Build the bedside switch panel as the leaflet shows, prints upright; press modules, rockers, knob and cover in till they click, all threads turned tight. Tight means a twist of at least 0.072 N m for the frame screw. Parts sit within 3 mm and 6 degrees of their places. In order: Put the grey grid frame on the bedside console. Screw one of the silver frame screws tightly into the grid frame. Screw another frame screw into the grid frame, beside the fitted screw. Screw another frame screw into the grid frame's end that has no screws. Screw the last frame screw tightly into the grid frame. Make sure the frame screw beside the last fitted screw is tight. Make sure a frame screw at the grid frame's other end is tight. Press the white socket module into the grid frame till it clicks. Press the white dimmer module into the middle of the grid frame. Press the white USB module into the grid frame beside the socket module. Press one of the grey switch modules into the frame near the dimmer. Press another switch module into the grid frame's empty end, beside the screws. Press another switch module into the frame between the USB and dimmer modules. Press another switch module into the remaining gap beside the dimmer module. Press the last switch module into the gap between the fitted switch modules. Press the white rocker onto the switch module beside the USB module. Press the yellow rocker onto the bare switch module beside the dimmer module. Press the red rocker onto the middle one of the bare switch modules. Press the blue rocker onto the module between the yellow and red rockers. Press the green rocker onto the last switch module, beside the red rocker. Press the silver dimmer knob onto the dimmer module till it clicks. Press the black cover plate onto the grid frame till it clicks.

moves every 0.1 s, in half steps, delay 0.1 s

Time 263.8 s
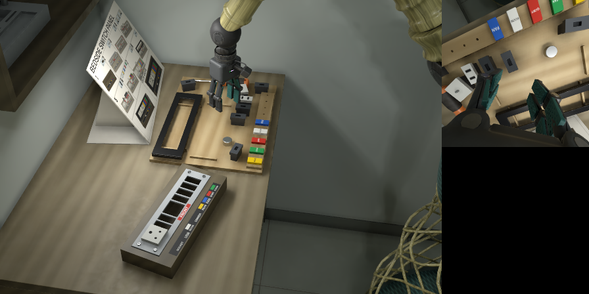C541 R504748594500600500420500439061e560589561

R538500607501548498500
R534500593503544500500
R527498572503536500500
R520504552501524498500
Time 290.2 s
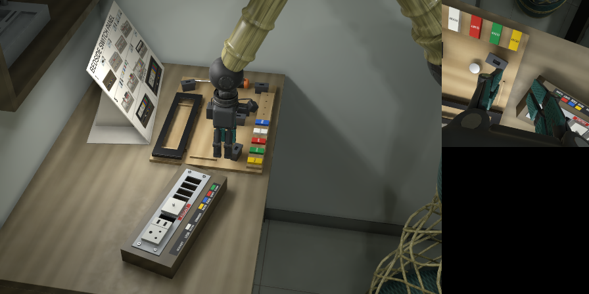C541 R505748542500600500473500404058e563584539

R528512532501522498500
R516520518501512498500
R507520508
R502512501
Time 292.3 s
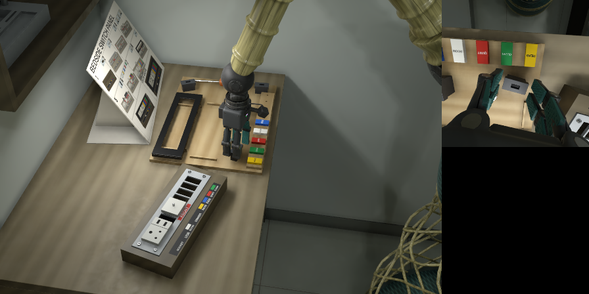C541 R510758550501600501459501409058e557590541

R500500500500500500460
R500500500500500500490
R500496500500500500490
R501486498500500500490
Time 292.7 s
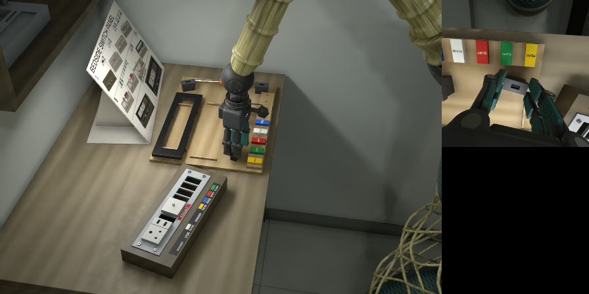C541 R510758550501600501459501409046e557589541

R503472500
R503458500
R493446492500506500500
R485440480500518500500
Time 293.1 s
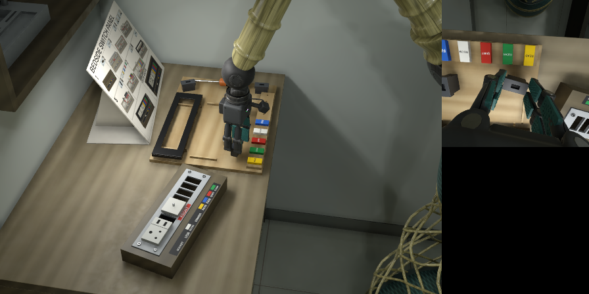C541 R510751550501600500458501409046e563584539

R473448463500536500500
R458470447500554500500
R443488430500568500500
R435498418500580500500
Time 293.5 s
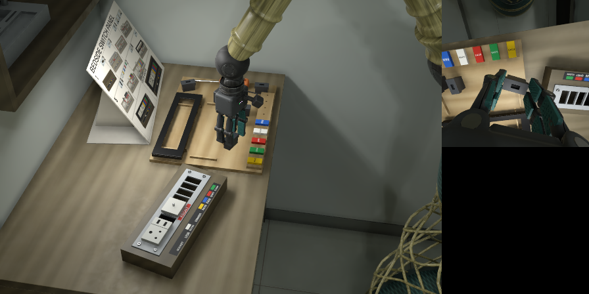C541 R504742542501600500436501423046e566582528

R431500413499586502500
R431500410499590502500
R433500414499588502500
R435500418499582502500
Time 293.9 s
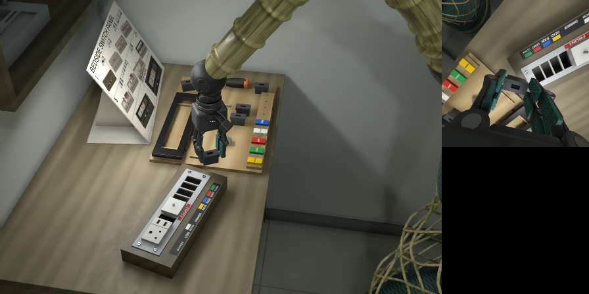C541 R487742522501600500401501485046e562595493

R444500428499572502500
R456500443500558503500e497536452
R470498464502540501500e495514491
R482498481500522500500e492502507
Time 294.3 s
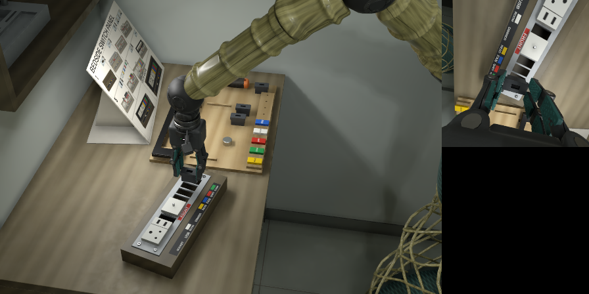C541 R476742508500600501405500531046e562604480

R492506491499510502500e492500514
R498516496499504502500e488500519
R500520500e488504516
R500514500e491504508
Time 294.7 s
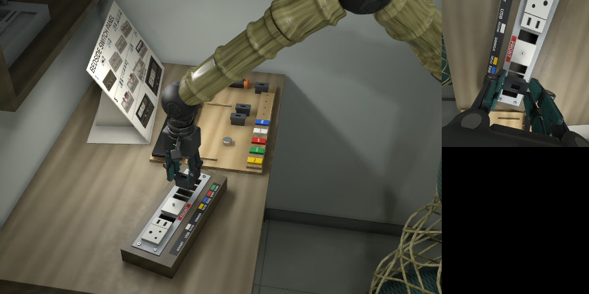C541 R474744505500600501409500541046e560604482

R500508500
hold
hold
R503510500
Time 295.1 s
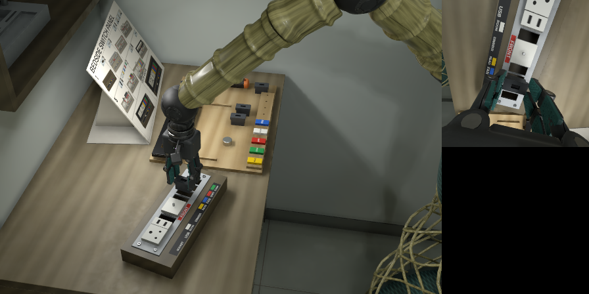C541 R474746505500600500409500541046e558605484

R501518498501500498500
R501516498
R501508498
R501504498
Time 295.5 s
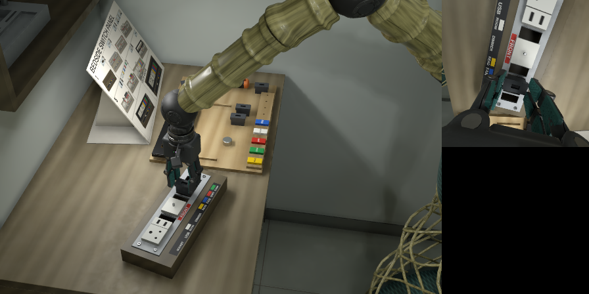C541 R474749505501600501409500542046e557607483

R500504500
R500508500
R500508500
R500504500
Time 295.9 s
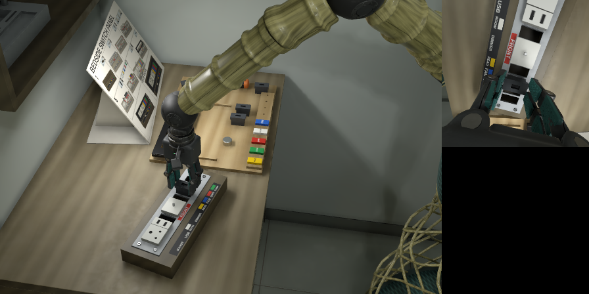C541 R474751505501600501409500541046e556608483

hold
hold
R501506498
R501512498
R500516500
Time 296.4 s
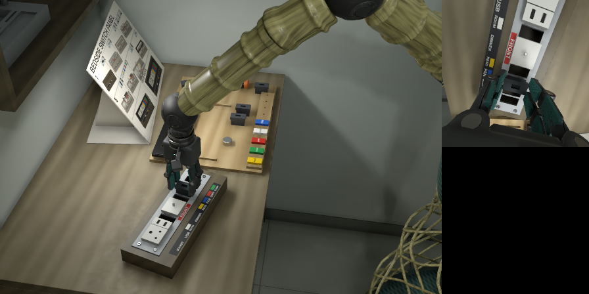C541 R474751505501600501409500541046e556608483

R500522500
R500520500
R501522498
R501526498
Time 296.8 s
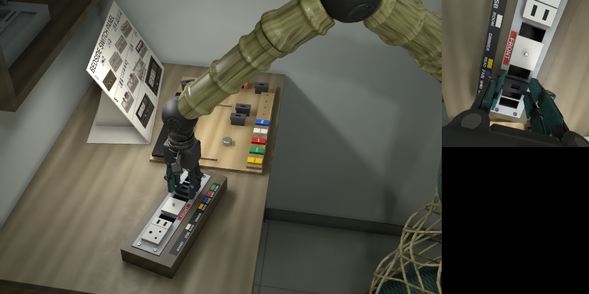C541 R474754505500600501409500541046e555609483

R500522500
R500524500
R500526500
R501518498
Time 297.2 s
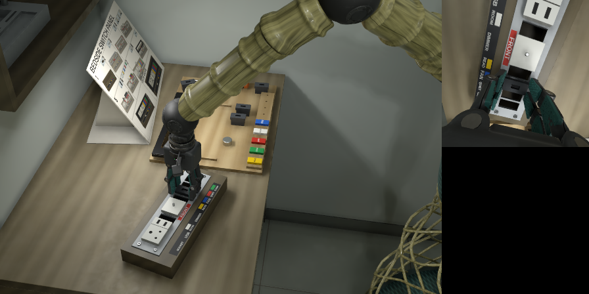C541 R474755505500600501409500541047e554610484

R501508498
R501502498
R501496498
R500494500
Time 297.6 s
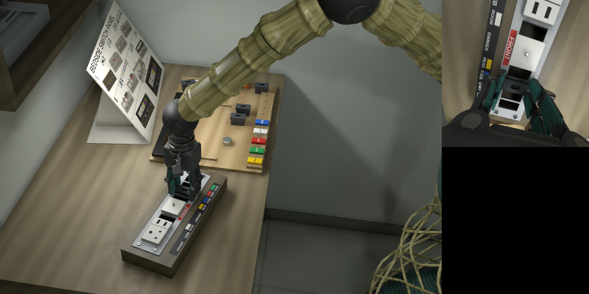C541 R474755505500600501409500541046e554610483

hold
hold
R501494498500500500512
hold
